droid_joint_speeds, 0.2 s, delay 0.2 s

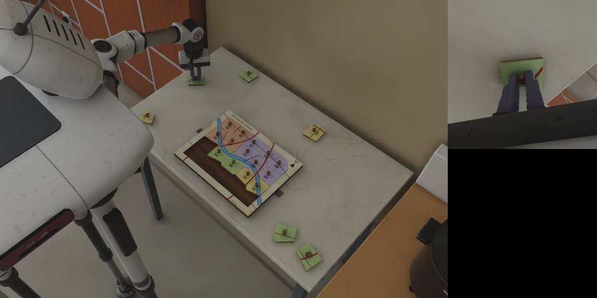R joints -66 94 108 75 82 73 121, 764 310 22, 0 0 -100, -79 61 0, 11. Torso joints 631. Base. Camera -13 -636 1223, 41 42 -81, 71 -71 -1

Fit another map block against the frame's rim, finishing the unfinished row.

[-0.05, 0.12, -0.07, 0.11, -0.07, 0.08, -0.15, 1.00, 0.000, 0.000, 0.000, 0.00]
